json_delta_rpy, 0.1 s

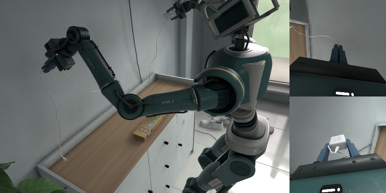R 582 -503 562, 90 -18 -39, -42 -21 -88, 53. L 637 479 530, 76 29 -58, 63 -12 77, 3. Base. Camera -104 895 809, 49 -71 -50, -84 -53 -8

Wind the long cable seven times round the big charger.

{"right": {"position": {"x": 5.9, "y": 14.1, "z": 1.4}, "rotation": {"roll": -1.1, "pitch": -0.4, "yaw": 1.5}, "grip": 0.40}, "left": {"position": {"x": 1.5, "y": -1.2, "z": 2.6}, "rotation": {"roll": -0.3, "pitch": -0.6, "yaw": -0.2}, "grip": 0.04}}
